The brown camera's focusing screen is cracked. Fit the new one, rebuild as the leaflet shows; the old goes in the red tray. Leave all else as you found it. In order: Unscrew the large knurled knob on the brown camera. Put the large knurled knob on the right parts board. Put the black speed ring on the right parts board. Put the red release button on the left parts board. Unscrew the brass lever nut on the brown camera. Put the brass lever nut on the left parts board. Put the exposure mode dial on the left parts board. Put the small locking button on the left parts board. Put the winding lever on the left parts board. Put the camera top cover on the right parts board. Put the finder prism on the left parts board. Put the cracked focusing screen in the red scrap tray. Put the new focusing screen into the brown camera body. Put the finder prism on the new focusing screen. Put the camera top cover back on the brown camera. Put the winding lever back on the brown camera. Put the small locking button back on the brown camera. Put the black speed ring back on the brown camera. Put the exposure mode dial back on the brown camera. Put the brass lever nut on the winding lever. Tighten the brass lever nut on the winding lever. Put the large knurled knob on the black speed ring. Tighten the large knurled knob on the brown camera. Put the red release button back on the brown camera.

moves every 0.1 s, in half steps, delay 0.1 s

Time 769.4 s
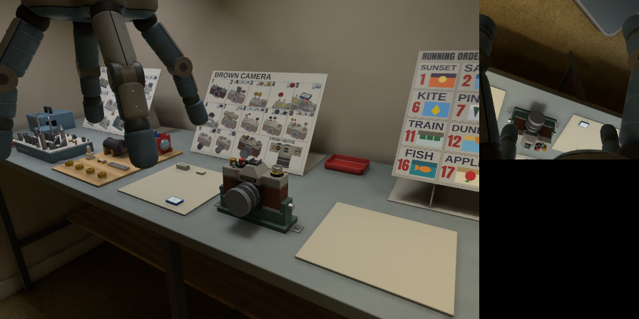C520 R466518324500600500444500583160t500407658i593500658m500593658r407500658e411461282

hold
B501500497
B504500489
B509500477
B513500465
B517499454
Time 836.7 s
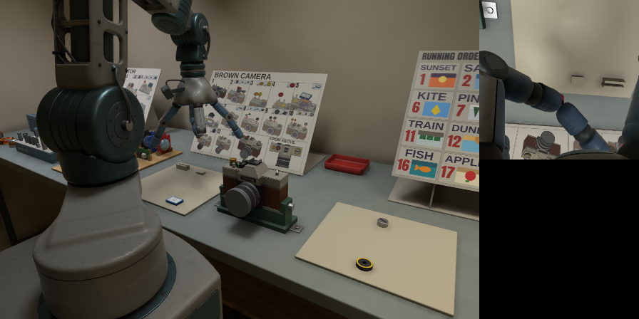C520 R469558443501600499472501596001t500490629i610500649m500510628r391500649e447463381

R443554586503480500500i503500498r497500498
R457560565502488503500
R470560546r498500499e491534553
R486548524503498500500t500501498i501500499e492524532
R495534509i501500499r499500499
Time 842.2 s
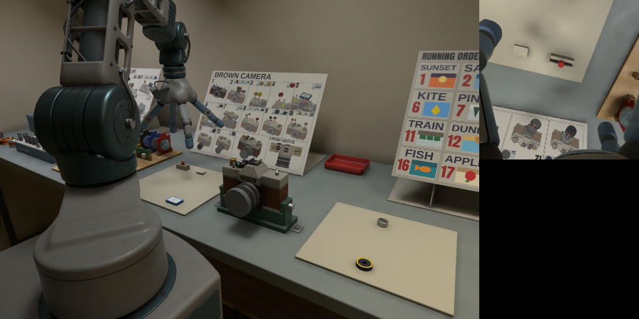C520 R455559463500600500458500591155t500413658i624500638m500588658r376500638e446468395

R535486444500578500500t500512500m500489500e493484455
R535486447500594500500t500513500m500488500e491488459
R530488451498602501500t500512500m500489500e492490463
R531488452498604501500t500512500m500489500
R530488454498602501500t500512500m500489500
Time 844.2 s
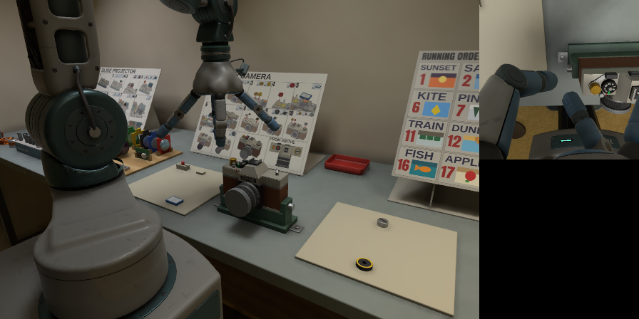C520 R487547412500600500506500400014t500485657i624500638m500518658r376500638e438460364

R530492454500548500500t500513493i495500504m500479488r503500502
R521496468498524501500t500512493i493500506m500479487r507500506
R510500484t500508496m500487493
R505500493t500501500i493500505m500497499r507500505
Rt500492503i507500494m500509504r495500495
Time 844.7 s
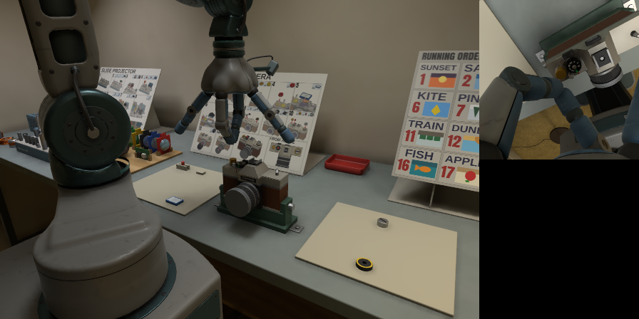C520 R493545402499600500467500406000t500493653i617500644m500506652r382500643e437461362

Rt500492504i508500494m500510505r492500493
Ri509500492m500508504
hold
Rm500501501
hold
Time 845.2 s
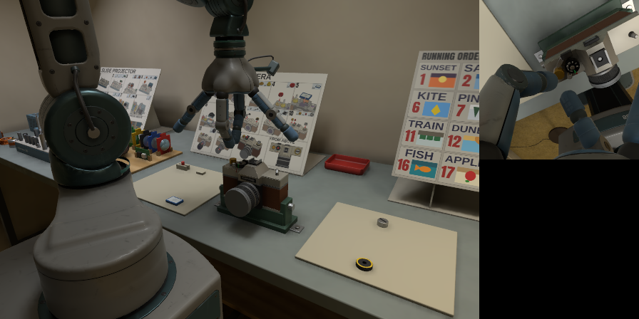C520 R494545402499600500468500405011t500485657i623500639m500515657r376500638e437461362

hold
R500516500500522500500t500501500m500499500
R500530500500542500500
R500534500500532500500
R500528500
R500518500
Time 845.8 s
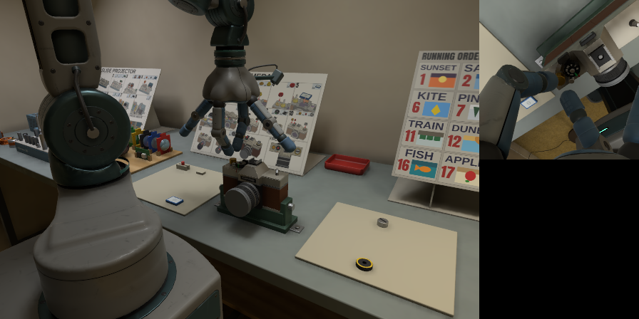C520 R493550402499600500450500413010t500485658i624500638m500515657r376500638e438460363

R500510500t500505500m500495500
hold
Rt500506500
Rt500501500m500495500
Rm500495500
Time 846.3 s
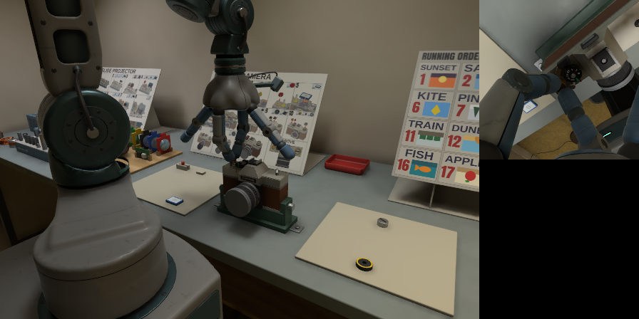C520 R493553402500600500450500413002t500490658i624500638m500511658r376500638e439460364

Rt500506497m500494497r501500501
Rt500515492i497500503m500482488r505500504
Rt500523486i494500505m500472478r507500506
Rt500523485i493500506m500468475r507500506
Ri493500506r507500505
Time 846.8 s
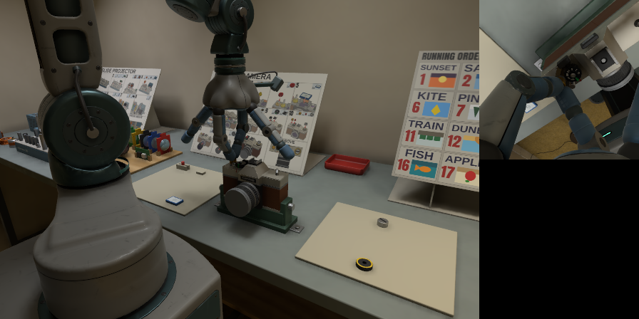C520 R493553402500600500450500413000t500493657i622500640m500508657r379500641e439460364

R500500500500502500500i493500505r507500505
Ri493500505r507500505
Ri493500505r507500505
Ri493500505r507500505
R502500499500472500500i493500505r507500504
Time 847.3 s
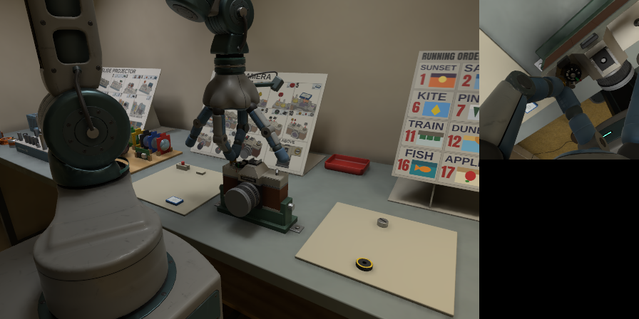C520 R493553402500600500449500414000t500493657i611500648m500508657r389500649e439460364

R502500499500426500500i495500503r507500504
R502500499500390500500i499500501r506500503
R502500499500378500500i502500499r506500503
R502500499500378500500i501500499r505500502
R502500499500378500500i502500499r504500502
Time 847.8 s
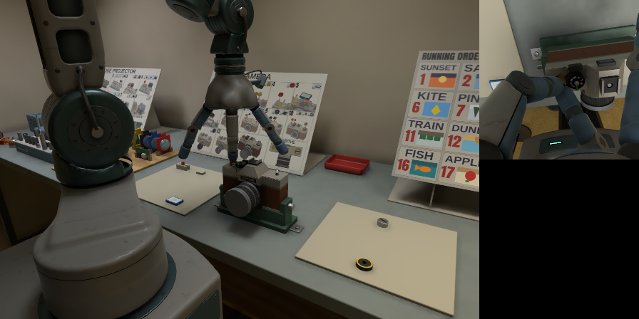C520 R493553402500600500515500401000t500493657i606500652m500508657r399500654e439460364

R502500499500376500500e495500504
R502500499500376500500i499500500
R502500499502378499500i501500500
R503500500500378500500
R503500500499376498500i498500501
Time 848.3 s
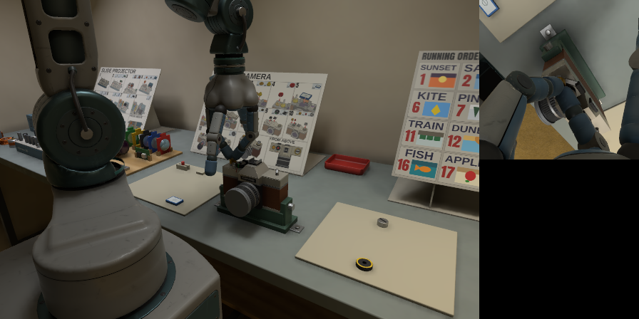C520 R493552402500600500596500471000t500493657i607500652m500508657r403500656e438461364

R501500502499376498500i499500500
R503500500500378500500
R503500500500378500500i498500501
R501500502500376500500i495500503
R501500502500376500500
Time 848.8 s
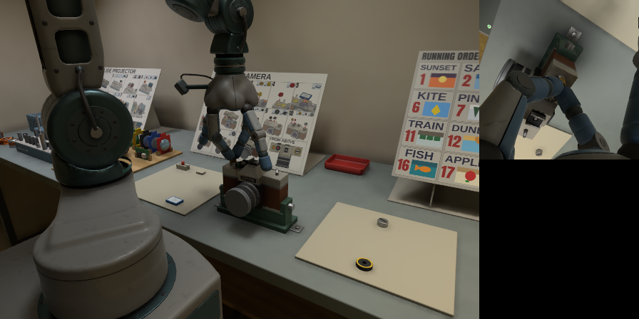C520 R493552402500600500568500573000t500493657i606500651m500508657r403500656e439461364

R501500502500376500500
R501500502502378499500
R501500502502378499500
R501500502500376500500e500498503
R501500502499376498500
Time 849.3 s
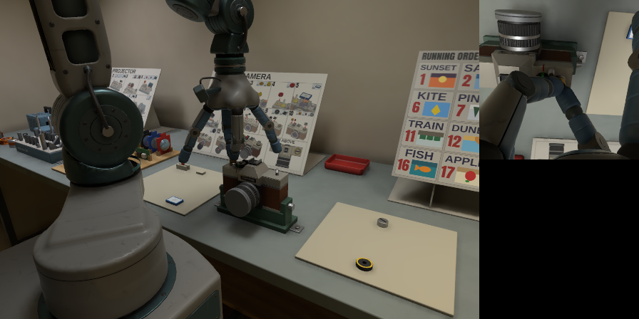C520 R493552402500600500464499593000t500493657i601500654m500508657r403500656e439461363

R501500502500376497500
R500500500500376500500
R500500500500378500500
R500500500500398500500
R500500500500436500500
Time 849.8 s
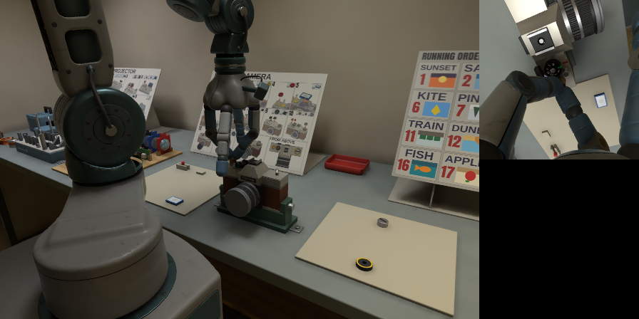C520 R494552402500600500402500518000t500493657i601500654m500508657r403500656e440461363

R500500500500464500500
R500500500500474500500
R500500500500476500500
R500502500500476500500
R500502500502474499500
